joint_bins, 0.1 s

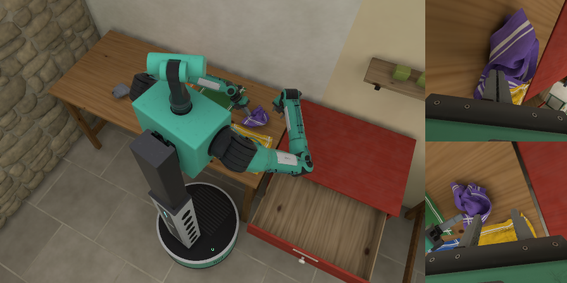R joints 41 27 -50 87 53 -86 47, 625 -133 958, 8 23 -97, -8 -97 -23, 50. L joints 51 29 -88 77 88 -34 46, 591 41 843, 12 -61 -78, 16 -76 62, 2. Torso joints 831. Base. Camera -388 -556 2385, 38 36 -85, 64 -77 -4

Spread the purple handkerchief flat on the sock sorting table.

128 127 131 124 134 125 132 117 131 129 126 132 127 128 133 0 128 128 128 128
